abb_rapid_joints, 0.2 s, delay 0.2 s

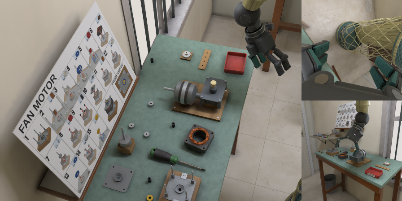R joints 139 13 6 127 -7 -44 -48, 461 -198 164, -50 15 -85, -68 54 50, 112. Torso joints 718. Camera 446 786 1278, 27 -53 -80, -93 -34 -9
MoveAbsJ [139.3,12.5,6.2,126.8,-7.1,-44.0,-48.0], vmax, fine, tool0;
g_MoveTo 112.0;
Set_torso [718.3];

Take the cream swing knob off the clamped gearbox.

MoveAbsJ [132.6,19.1,23.0,123.0,-26.2,-54.7,-45.3], vmax, fine, tool0;
